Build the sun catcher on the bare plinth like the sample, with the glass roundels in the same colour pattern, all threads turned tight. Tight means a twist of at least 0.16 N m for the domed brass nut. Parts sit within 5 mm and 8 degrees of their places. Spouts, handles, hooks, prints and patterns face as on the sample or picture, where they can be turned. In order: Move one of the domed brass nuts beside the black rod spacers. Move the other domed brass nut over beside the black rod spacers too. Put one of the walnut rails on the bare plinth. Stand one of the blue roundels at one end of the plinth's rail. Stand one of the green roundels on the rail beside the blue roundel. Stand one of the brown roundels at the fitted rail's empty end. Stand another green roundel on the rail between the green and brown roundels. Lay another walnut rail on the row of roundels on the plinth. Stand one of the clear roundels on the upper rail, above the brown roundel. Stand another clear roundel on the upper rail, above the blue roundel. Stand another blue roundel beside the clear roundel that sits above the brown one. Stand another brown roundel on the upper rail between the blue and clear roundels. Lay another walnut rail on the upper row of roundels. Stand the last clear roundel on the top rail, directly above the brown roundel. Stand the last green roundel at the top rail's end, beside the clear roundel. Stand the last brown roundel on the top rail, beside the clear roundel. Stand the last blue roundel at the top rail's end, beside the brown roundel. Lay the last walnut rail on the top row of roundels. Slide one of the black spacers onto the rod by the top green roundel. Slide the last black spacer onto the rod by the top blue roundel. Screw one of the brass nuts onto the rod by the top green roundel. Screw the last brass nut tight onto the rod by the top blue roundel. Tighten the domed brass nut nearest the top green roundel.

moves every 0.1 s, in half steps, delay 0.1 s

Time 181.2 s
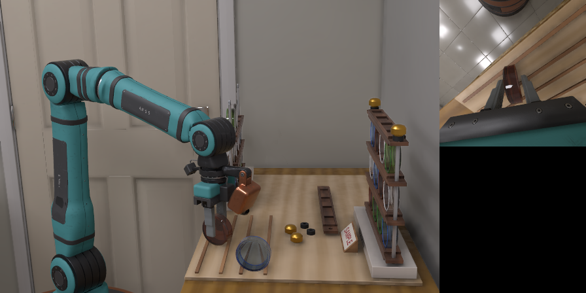C514 R494632575500600500555500584036

hold
hold
hold
R499490503
R499476503
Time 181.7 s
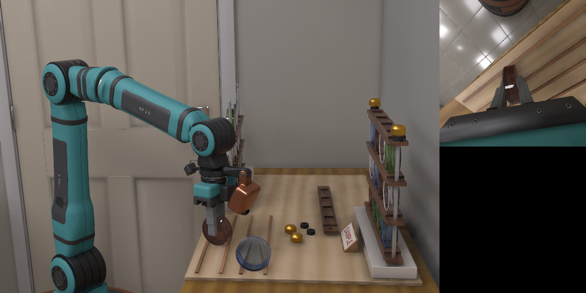C514 R494632575500600500555500584021

R498446508498496501500
R499412520498490501500
R497382540500476500500
R496364566500462500500
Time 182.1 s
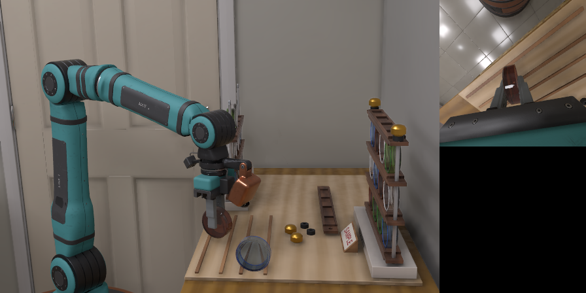C514 R494623577500600500552500585021

R494358589500450500500
R494362604500444500500
R491366614500440500500
R491374621502438499500
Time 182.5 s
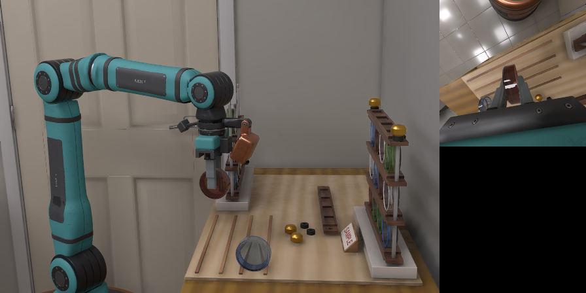C514 R493601590500600499527501596021

R488380626502438500500
R488386631502438500500
R487392637502438500500
R489400642502436500500
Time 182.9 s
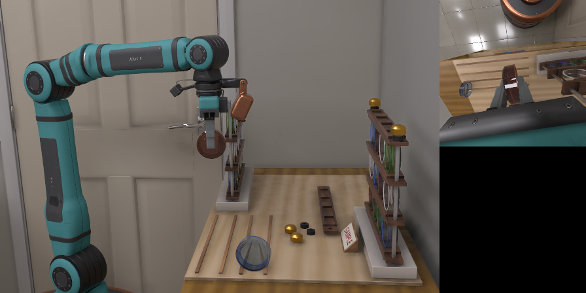C514 R492582611500600499492501600021

R492406646502436500500
R497416649502434500500
R505424652502432501500
R514434653502428501500
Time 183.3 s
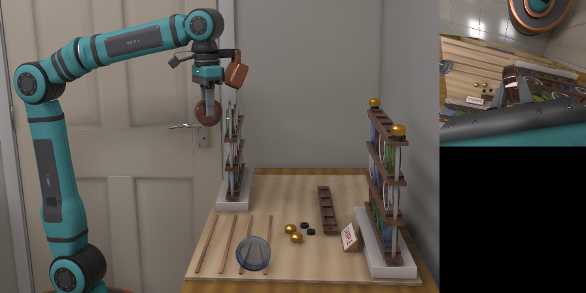C514 R491567634500600499457501590021

R526446655502424501500
R540458655503422499500
R554474653503418500500
R566488652503414500500
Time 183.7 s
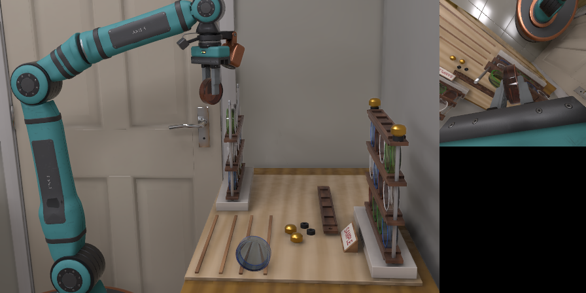C514 R495558659500600499424500564021

R572508643502416499500
R575532630502422499500
R562556600502438499500
R542580563502460499500
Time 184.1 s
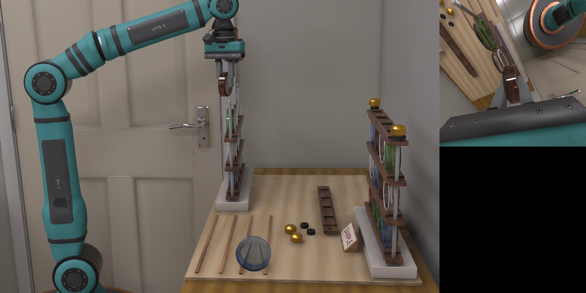C514 R507560681500600499403500524021

R520588531502480500500
R506578511
R500552502500498500500
hold
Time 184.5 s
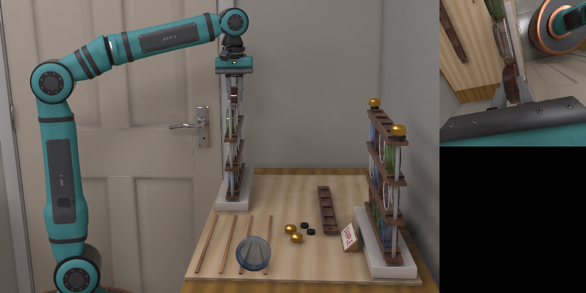C514 R511573687500600500401500511021

R500510498
hold
hold
hold
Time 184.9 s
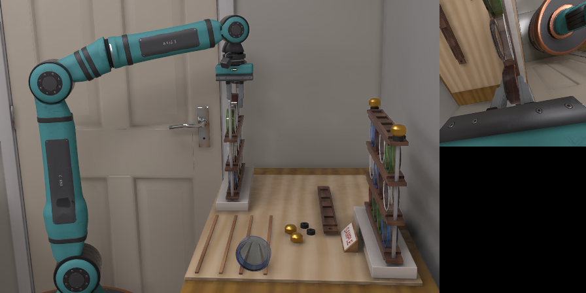C514 R511575687500600500401500511021

hold
hold
R496496498
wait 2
R496506498
R496514498
R496520498
R498518498
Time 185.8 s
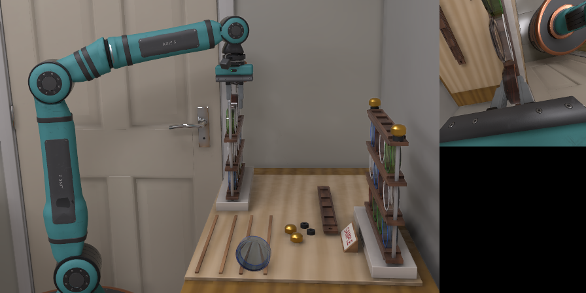C514 R511577687500600500401500511021

R498514498
R498512498
hold
hold
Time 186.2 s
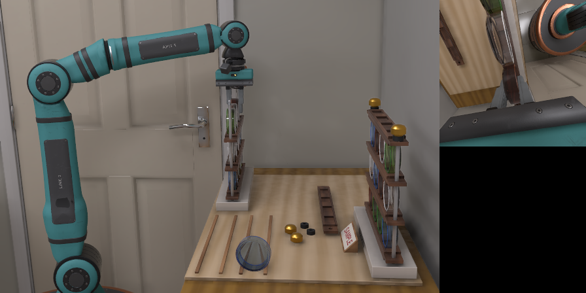C514 R511580687500600500401500511021

hold
hold
R498498500500500500514
hold
hold
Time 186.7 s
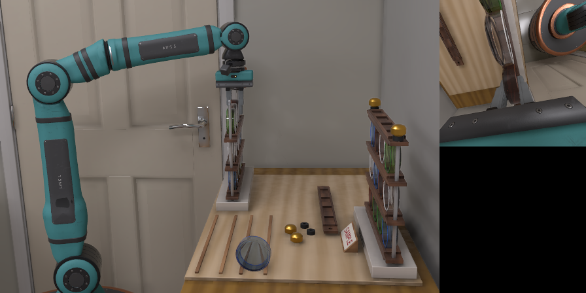C514 R511580687500600500401500511035

hold
R496488498
R496472498
R496442486500504500500
R494410466500510500500
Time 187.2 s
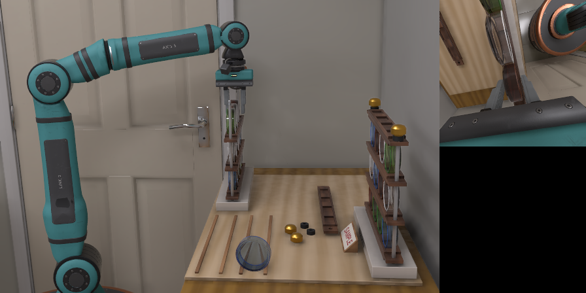C514 R511578687500600500401500511035

R490388433500522498500
R486386395500534498500
R484400365500546500500
R484418344500552500500
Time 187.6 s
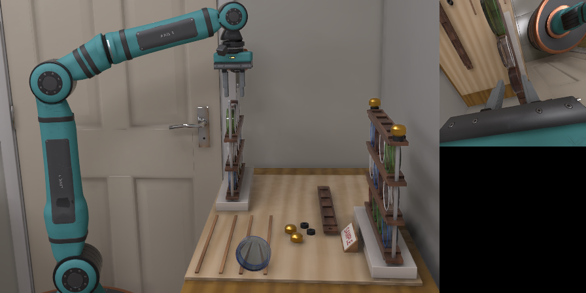C514 R510561675501600500403500524035

R486442332500556500500
R487464324500558500500
R490490322498560501500
R495518322498560501500
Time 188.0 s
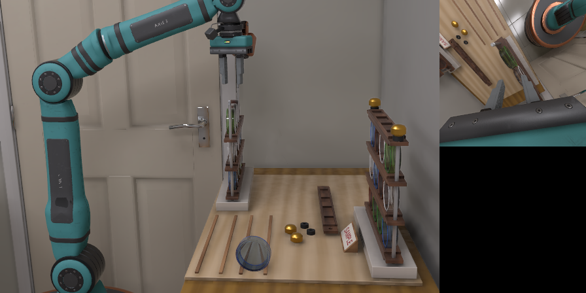C514 R508552649500600501415500552035

R501546326498558501500
R505568331497556500500
R508584338497554500500
R509596344497552500500
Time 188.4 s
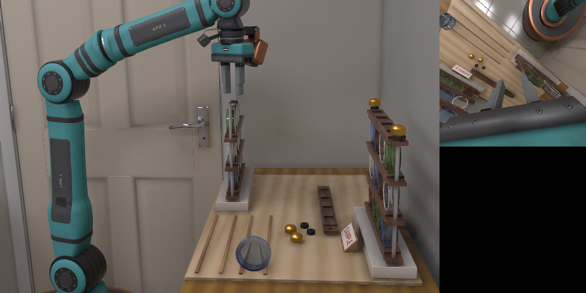C514 R509559621500600501436499577035

R510604346497550500500
R511608349497548501500
R511610350497548501500
R512610350498548499500
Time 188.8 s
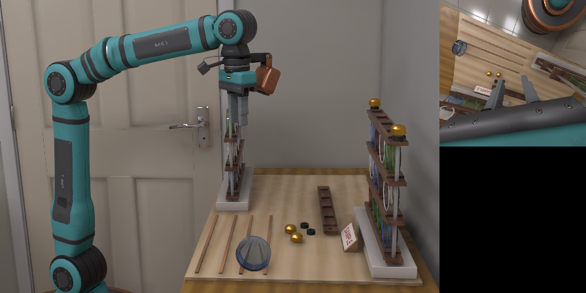C514 R511576596500600501460500592035

R509608348498548499500
R507604347498550499500
R505602347498550501500
R505600345498550502500
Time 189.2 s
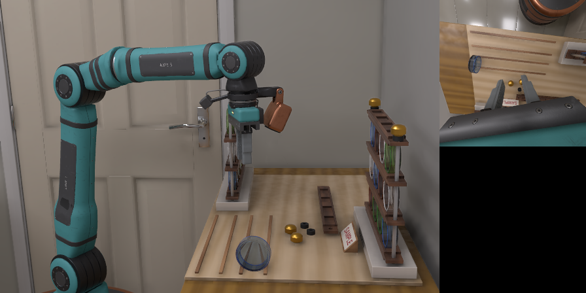C514 R512593572500600501486499599035

R505598350498550500500
R505594356498548500500
R503582382498540500500
R501566415498528500500
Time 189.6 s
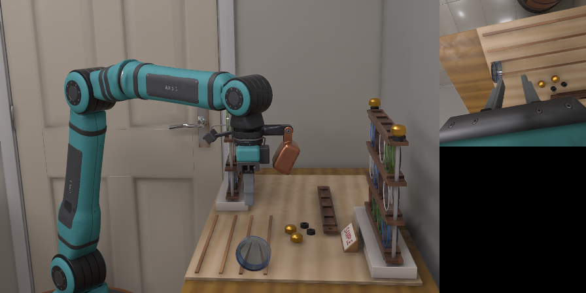C514 R513609547500600501514499599035

R500544451
hold
R499508494
R500502500500502500500
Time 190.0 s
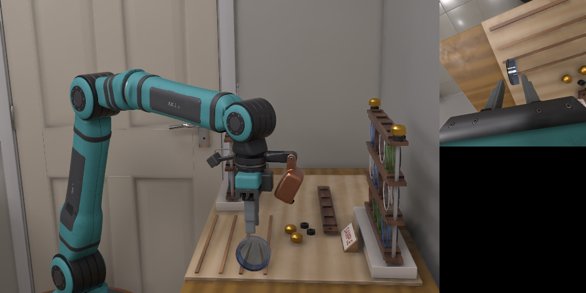C514 R513616538500600500523500597035

hold
R499498502
R499500502
R499512504
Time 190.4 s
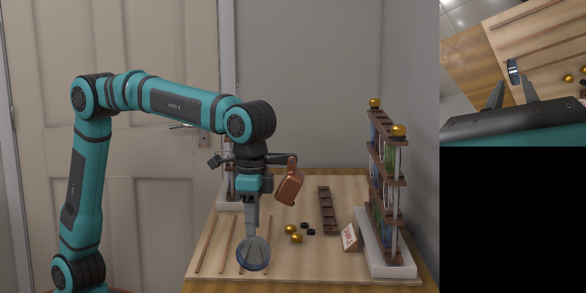C514 R513617538500600500524500597035

R499530504
R499554504
R499570502
R499570502
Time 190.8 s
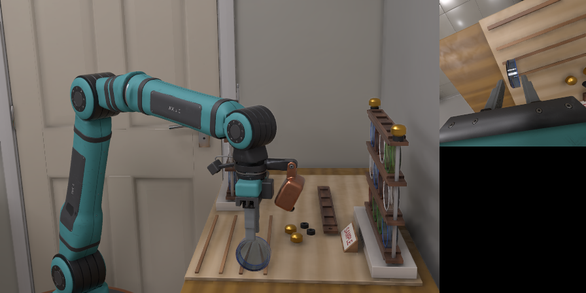C514 R513622538500600500524500597035

R499558502
R499534502
hold
hold
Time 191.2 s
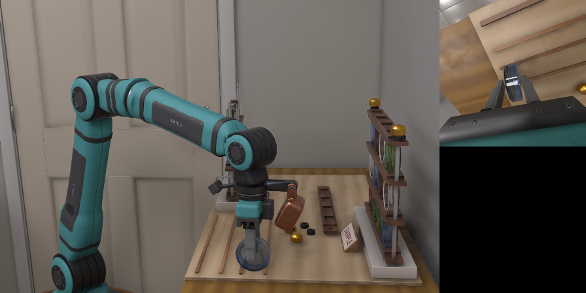C514 R513632538500600500524500597035

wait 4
R501496506
hold
hold
hold
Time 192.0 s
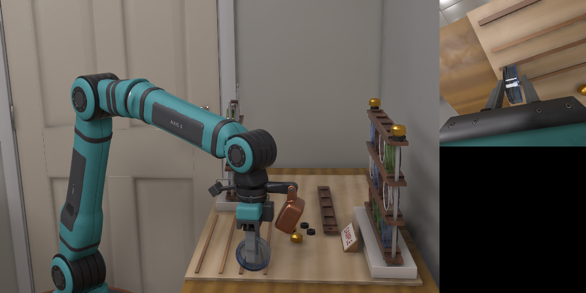C514 R514632539500600500524500597035

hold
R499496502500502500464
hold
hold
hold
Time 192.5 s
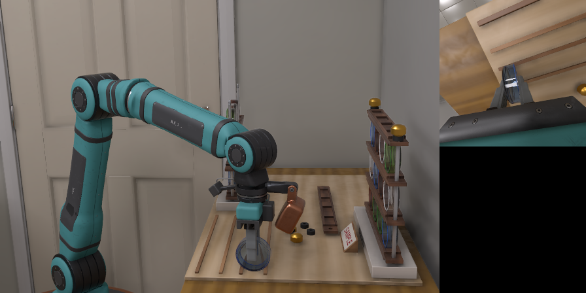C514 R514632539500600500525500597022

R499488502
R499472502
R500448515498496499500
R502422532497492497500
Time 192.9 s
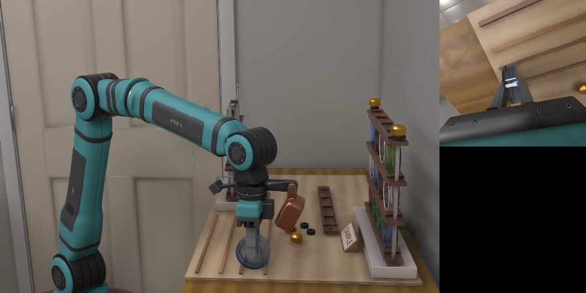C514 R514629539500600500524500597022

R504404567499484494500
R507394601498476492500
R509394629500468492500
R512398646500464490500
